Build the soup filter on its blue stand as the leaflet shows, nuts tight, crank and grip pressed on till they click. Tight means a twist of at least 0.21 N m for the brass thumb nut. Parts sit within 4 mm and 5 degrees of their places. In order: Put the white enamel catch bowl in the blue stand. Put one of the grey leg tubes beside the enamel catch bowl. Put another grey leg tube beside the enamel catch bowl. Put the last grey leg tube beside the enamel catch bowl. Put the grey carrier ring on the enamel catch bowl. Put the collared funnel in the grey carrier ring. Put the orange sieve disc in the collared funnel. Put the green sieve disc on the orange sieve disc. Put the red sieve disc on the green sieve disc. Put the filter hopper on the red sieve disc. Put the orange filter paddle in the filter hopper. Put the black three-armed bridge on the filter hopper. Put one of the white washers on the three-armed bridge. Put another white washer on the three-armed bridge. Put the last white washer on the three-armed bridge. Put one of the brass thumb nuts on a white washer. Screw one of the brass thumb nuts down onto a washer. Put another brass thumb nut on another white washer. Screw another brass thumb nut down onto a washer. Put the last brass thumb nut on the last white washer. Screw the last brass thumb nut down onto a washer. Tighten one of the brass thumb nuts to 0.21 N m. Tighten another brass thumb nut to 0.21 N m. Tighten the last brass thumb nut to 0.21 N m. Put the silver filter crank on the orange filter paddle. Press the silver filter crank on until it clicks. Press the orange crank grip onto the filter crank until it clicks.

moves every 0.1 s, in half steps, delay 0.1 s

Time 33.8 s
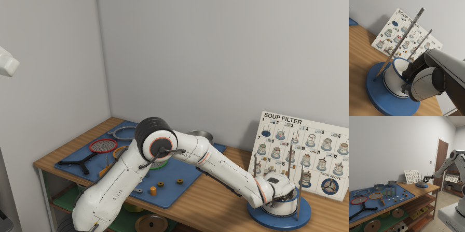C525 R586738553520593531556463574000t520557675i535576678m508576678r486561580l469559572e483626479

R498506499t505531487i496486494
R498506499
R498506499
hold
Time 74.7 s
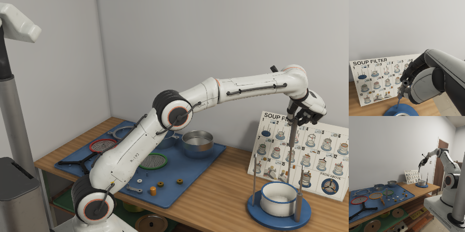C525 R611670587484591539593500537012t520548676i533581678m509583678r486561579l469559572e494618510

R493558506
R497570501
R498584499502500501500
R496590498
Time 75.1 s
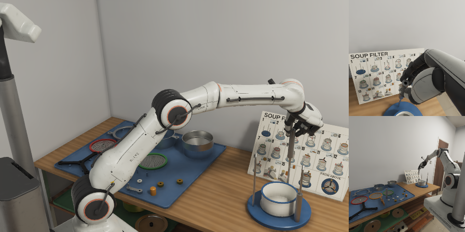C525 R610683588484591539593500537012t520548676i533581678m509583678r486561579l469559572e494618511

R496592498
R496586498
R496578498
R496570498t503515496m500494498
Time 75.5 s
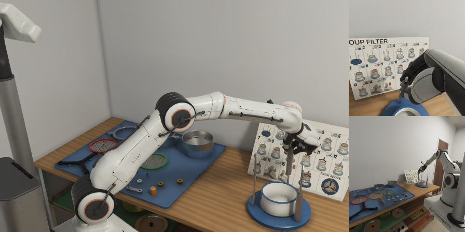C525 R610705588484591539593500537012t520548676i533581678m509583678r486561579l469559572e497622512

R498562499
R498558499
R498548499
R496540500
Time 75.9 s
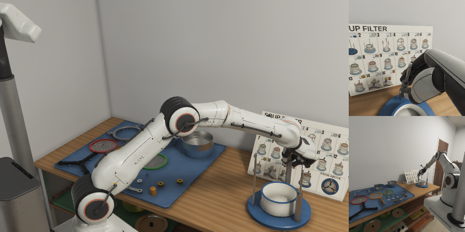C525 R610718588484591539593500537012t520548676i533581678m509583678r486561579l469559572e500626513

R496530500
R498524499
R498516499
R498508499
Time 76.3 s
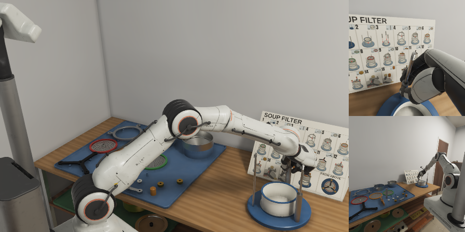C525 R610724588484591539593500537012t520548676i533581678m509583678r486561579l469559572e501628513

R496502498
hold
R497498501
hold
Rt502511497i499493498m500495498
Rt501504499i500498499m500498499
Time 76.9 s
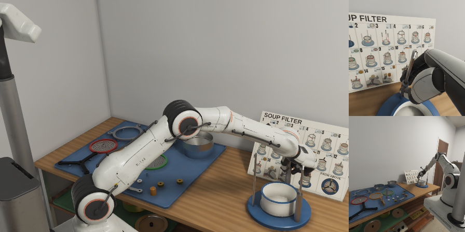C525 R610725588484591539593500537015t521547677i534582678m509584678r486561579l469559572e501628513

Rt500499500i500501500m500501500
Rt500499500
Rt500498500i499502500m500502500
Rt500498500i500502500m500502500
Rt500495500i500507500m500506500r500499502l500499502
Rt501493500i500510500m500509500r500496504l500499504
Rt501495500m500506500r500498508l500498504
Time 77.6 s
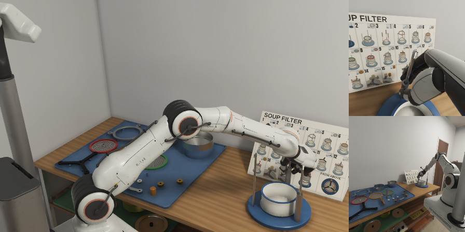C525 R610725588484591539593500537024t520543677i534588678m509589678r486560581l469559574e501628513

Rr500499506l501498508
Rr500500504l501498506
Rr500500503l500501504
Rr500500503l500500502
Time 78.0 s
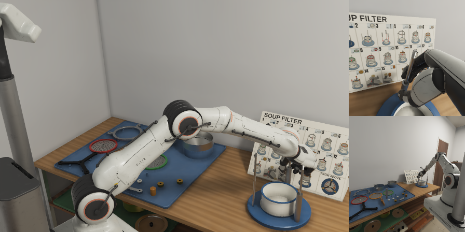C525 R610725588484591539593500537033t521539677i533594678m509594678r486558588l469556582e501628513

Rr500500503l501500502
Rr500500503l501498502
R499494497r500500503l501499501
R500490496
R501482492
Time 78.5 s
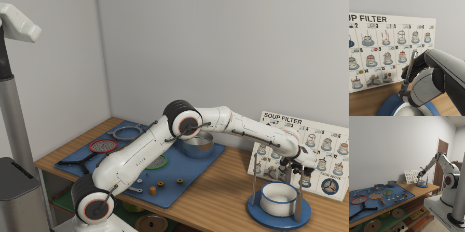C525 R610725588484591539593500537033t521539677i533594678m509594678r486557593l470555584e501628513

R500476489
R503466484
R505458483
R505460483
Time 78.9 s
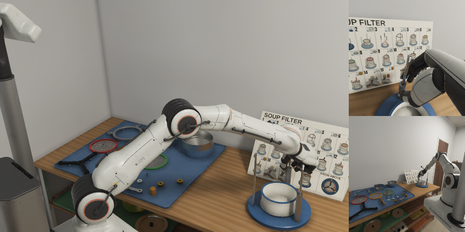C525 R611719585484591540593500537033t521539677i533594678m509594678r486557593l470555584e500625511

R503468488
R500482494
hold
hold
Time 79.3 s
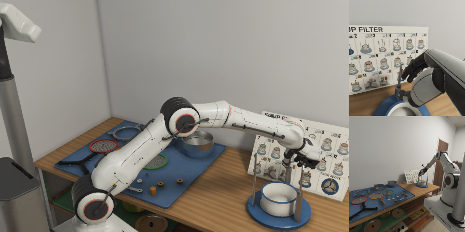C525 R612714583484591539593500537033t521539677i533594678m509594678r486557593l470555584e499624510

hold
R498478499
R498454499501498498500
R499426497501496498500
R497412497500494500500
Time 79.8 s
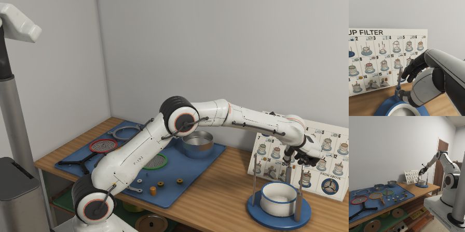C525 R612707583484590540593500538033t521539677i533594678m509594678r486557593l470555584e498622509

R496392500499494502500
R491380505499494502500
R474378515500494500500
R453398528500492500500
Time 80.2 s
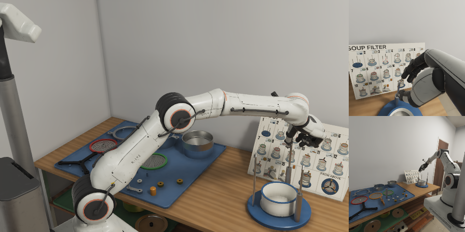C525 R611684583483590539591500541033t521539677i533594678m509594678r486557593l470555584e494618509

R431432545500482500500
R415466557500472500500
R403498565499468502500
R398514567499470502500
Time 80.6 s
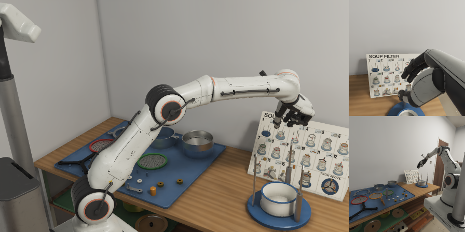C525 R596672593478591536584499554033t521539677i533594678m509594678r486557593l470555584e487612511

R392522570501472503500
R396522567501476503500
R396524567499476502500
R396522567500476500500
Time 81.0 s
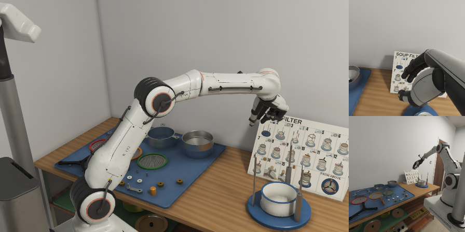C525 R573676608471591530572500569033t521539677i533594678m509594678r486557593l470555584e479607514

R395522564502476501500
R392522561501476503500
R390522555501476503500
R386522549502476501500
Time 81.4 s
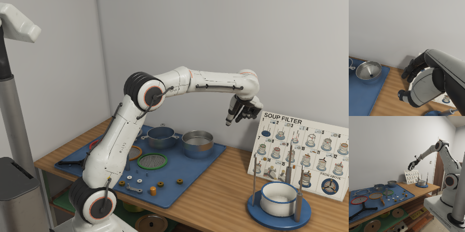C525 R553681621467591525560500580033t521539677i533594678m509594678r486557593l470555584e474605517

R384520542500476500500
R384520538499474502500
R385520532501474503500
R382522526501476503500
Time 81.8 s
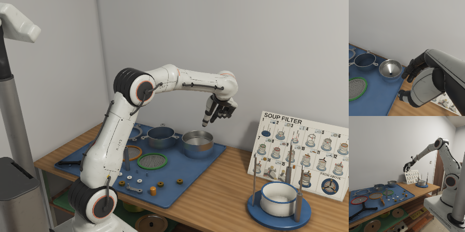C525 R524686632462591518542500591033t521539677i533594678m509594678r486557593l470555584e465602520

R380520523501476503500
R378520522499476502500
R380518523500476500500
R378520522502476501500
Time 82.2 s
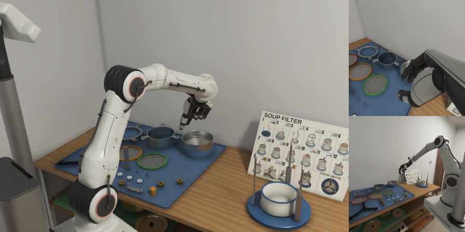C525 R501691636460591511528500596033t521539677i533594678m509594678r486557593l470555584e459600520

R380520523501476503500
R382518522499476502500
R387518522499474502500
R394518520501474503500
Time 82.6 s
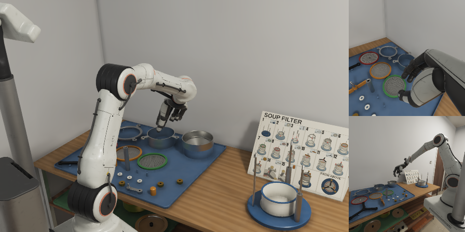C525 R475695642459591504509500600033t521539677i533594678m509594678r486557593l470555584e453600523

R400528521501480503500
R406538521502488501500
R421550519
R438554517
